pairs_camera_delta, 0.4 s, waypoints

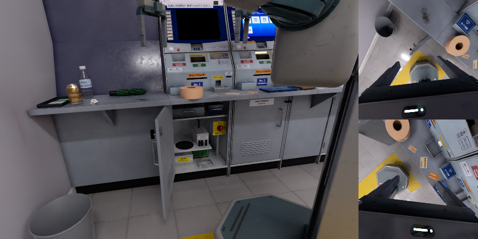R 348 -441 1005, 4 95 32, 58 -28 76, 128. L -111 -342 816, 4 95 32, 58 -28 76, 128. Camera 986, -4 -95 -32

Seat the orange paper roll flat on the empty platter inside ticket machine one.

R: position x=-135 y=+58 z=+37 rotation rx=+8.0 ry=-22.9 rz=-6.1 | L: position x=+0 y=+0 z=+0
